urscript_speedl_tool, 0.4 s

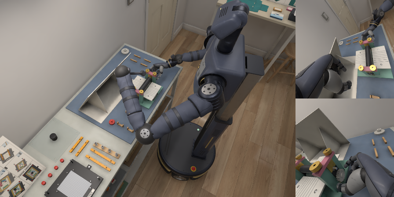R 78 1129 989, -45 50 -74, -85 0 52, 32, tips 14 14 124, 15 79 125, 6 43 73, -10 41 63, -21 39 57. L -86 928 766, 0 100 0, 4 0 -100, 18, tips 15 -24 124, 15 -70 125, 7 -44 74, -10 -40 66, -21 -39 59. Base. Camera 1194, 3 82 57, 100 -4 0

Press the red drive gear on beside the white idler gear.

speedl(in_tool([0.124, 0.002, -0.125, 0.27, -0.30, -0.20]), a=5) # right
rq_move(173) # right
set_thumb([0.000, 0.000, 0.000]) # right
set_index([0.000, 0.000, 0.000]) # right
set_middle([0.000, 0.000, 0.000]) # right
set_ring([0.000, 0.000, 0.005]) # right
set_little([-0.001, -0.001, 0.005]) # right
speedl(in_tool([-0.075, 0.039, -0.122, 0.01, 0.00, -0.47]), a=5) # left
rq_move(209) # left
set_thumb([0.000, 0.000, 0.000]) # left
set_index([0.000, 0.000, 0.000]) # left
set_middle([0.000, 0.000, 0.000]) # left
set_ring([0.000, 0.000, 0.000]) # left
set_little([0.000, 0.000, 0.000]) # left
set_base([0.000, 0.000, 0.000])
